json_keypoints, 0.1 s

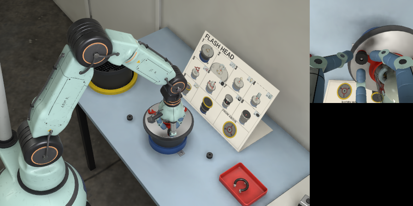R 416 -78 163, -1 0 -100, 45 89 0, 34, tips 0 -25 146, 22 13 147, -22 12 146. Base. Camera -181 -851 1408, 37 55 -75, 83 -56 0
{"arm": {"points": [416.9, -78.0, 282.9, 404.2, -102.2, 163.0, 428.3, -54.2, 162.8], "thumb": [0.0, -24.7, 146.5], "index": [21.5, 12.7, 146.5], "middle": [-21.9, 11.7, 146.3]}, "base": [0.0, 0.0, 0.000]}

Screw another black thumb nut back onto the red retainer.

{"arm": {"points": [417.1, -78.0, 323.9, 404.2, -102.2, 204.1, 428.3, -54.2, 203.8], "thumb": [0.0, -24.8, 146.4], "index": [21.2, 12.6, 146.6], "middle": [-21.6, 11.6, 146.4]}, "base": [-0.1, -0.2, 0.000]}
